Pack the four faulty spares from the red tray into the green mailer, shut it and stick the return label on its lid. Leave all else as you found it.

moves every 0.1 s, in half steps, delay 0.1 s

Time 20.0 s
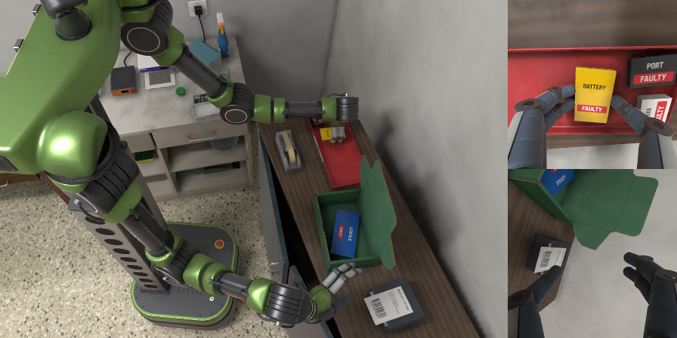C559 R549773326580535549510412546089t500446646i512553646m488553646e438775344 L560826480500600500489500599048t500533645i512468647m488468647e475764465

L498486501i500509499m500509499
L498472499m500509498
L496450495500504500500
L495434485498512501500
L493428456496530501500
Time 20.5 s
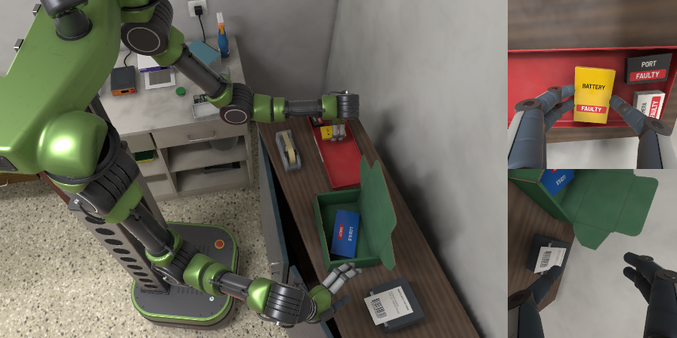C559 R549773326580535549510412546089t500446646i512553646m488553646e438775344 L560821480500600500490500599047t500532645i512468647m488468646e475764465

L491432421493548504500
L487442387491564505500
L484450363491576505500
L482458347490584503500
L481462337490588503500
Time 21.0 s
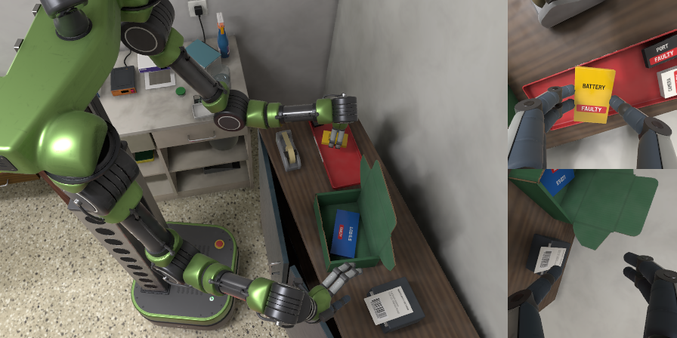C559 R549773326580535549510412546089t500446646i512553646m488553646e438775344 L558809461496600495527505596047t500533645i512468647m488468646e471766460

L481466330492590500500
L482470328493592498500
L485474325495592497500
L490476326496590495500
L496480326498588492500
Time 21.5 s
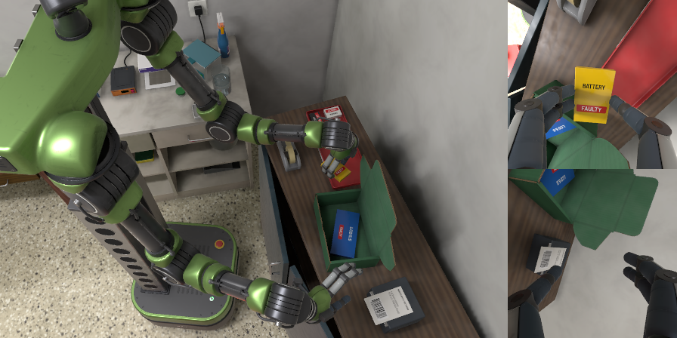C559 R549773326580535549510412546089t500446646i512553646m488553646e438775344 L555803427493600495578509561047t500533645i512468647m488468646e467767451

L501484327500588492500
L508488331501584489500
L515492339501582489500
L524500351501574489500
L530510368500566492500
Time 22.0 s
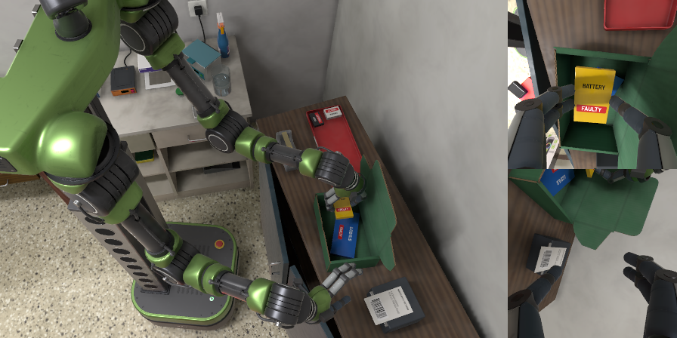C559 R549773326580535549510412546089t500446646i512553646m488553646e438775344 L556801393496600499600504507047t500532645i512468647m488468646e468763439

L526526398498550494500
L519544432499536496500
L510568464498522499500
L504584486
L499584498498504499500
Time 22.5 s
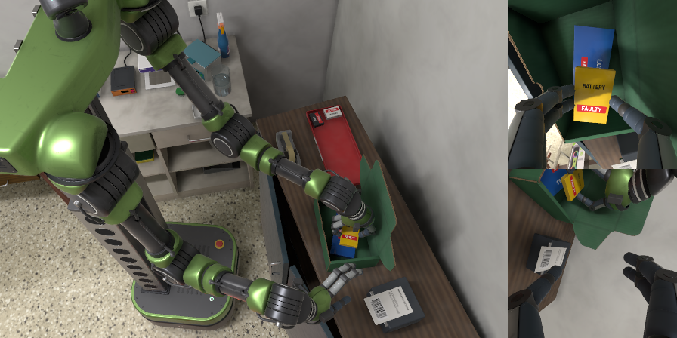C559 R549773326580535549510412546089t500446646i512553646m488553646e438775344 L561809375499600501597501477047t500533645i512468647m488468646e473756430

L499574502
L499556502
L499538502
L499520502
hold
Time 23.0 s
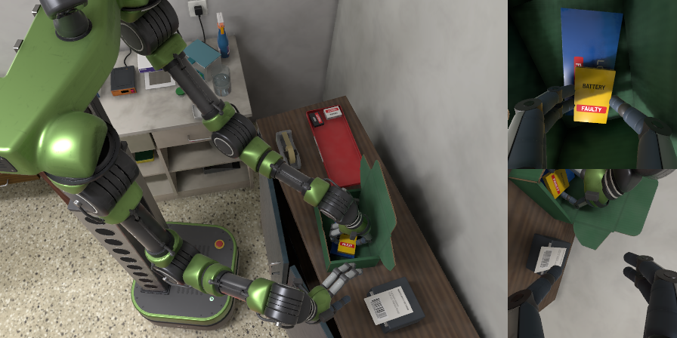C559 R549773326580535549510412546089t500446646i512553646m488553646e438775344 L561822375500600500597500476047t500532645i512468647m488468646e474755430

L497502503
hold
hold
L497496503t500494499i500505499m500504499
L497494503t500499500i500500501m500501500
